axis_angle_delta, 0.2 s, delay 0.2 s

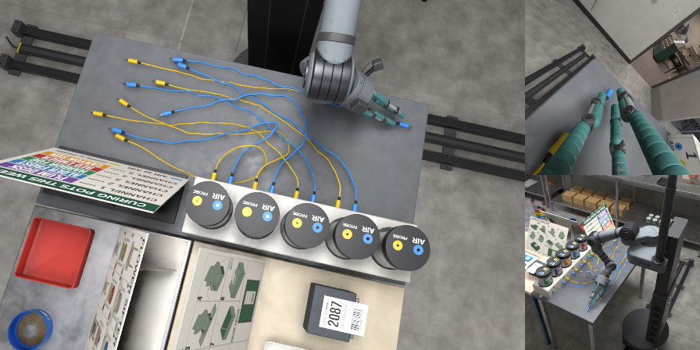R 315 380 49, 7 87 -49, 5 49 87, 26. Base. Camera 773 46 1058, -20 -1 -98, -19 98 3

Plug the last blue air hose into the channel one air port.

position: 0.0 0.2 -0.7; rotation: -0.84 -0.21 -0.50 0.4
